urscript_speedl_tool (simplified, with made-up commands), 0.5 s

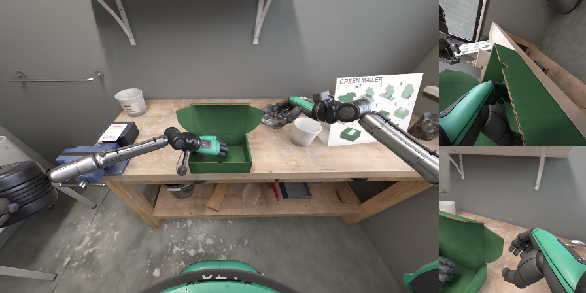R 209 321 459, -56 80 20, -6 -28 96, 34, tips 15 22 124, 21 71 125, 4 71 126, -12 72 122, -27 74 109. L -32 485 425, 2 87 49, -100 3 -2, 76, tips 15 -1 124, 21 -92 125, 4 -92 125, -13 -92 122, -28 -94 107. Base. Head 0 43. Camera 503, 0 71 70, 100 0 0

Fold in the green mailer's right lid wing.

right: speedl(in_tool([-0.055, 0.019, 0.044, 0.54, 0.44, 0.10]), a=5)
right: rq_move(165)
right: set_thumb([0.000, 0.000, 0.000])
right: set_index([0.000, 0.000, 0.000])
right: set_middle([0.000, 0.000, 0.000])
right: set_ring([0.000, 0.000, 0.000])
right: set_little([0.000, 0.000, 0.000])
left: speedl(in_tool([0.000, 0.000, 0.000, 0.00, 0.00, 0.00]), a=5)
left: rq_move(94)
left: set_thumb([0.000, 0.000, 0.000])
left: set_index([0.000, 0.000, 0.000])
left: set_middle([0.000, 0.000, 0.000])
left: set_ring([0.000, 0.000, 0.000])
left: set_little([0.000, 0.000, 0.000])
set_base([0.000, 0.000, 0.000])
set_head([0.00, 0.00])
